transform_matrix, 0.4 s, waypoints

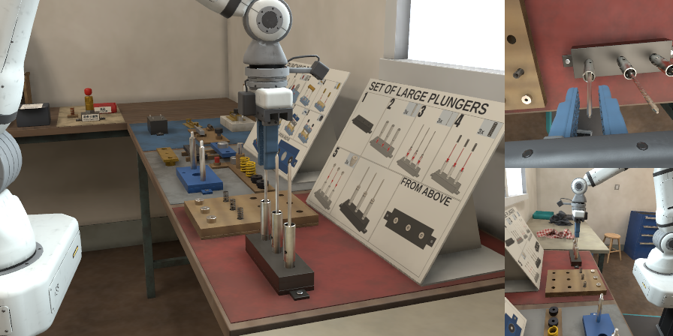R 520 -7 163, -1 0 -100, 19 -98 0, 20. Camera 403 -899 392, 10 96 -26, 99 -11 -2
matrix: 0.982 0.188 -0.006 0.520 0.188 -0.982 0.000 -0.007 -0.006 -0.001 -1.000 0.163; gripper: 0.020

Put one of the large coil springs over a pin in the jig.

matrix: 0.968 0.187 -0.166 0.527 0.184 -0.982 -0.034 0.043 -0.169 0.003 -0.986 0.133; gripper: 0.024
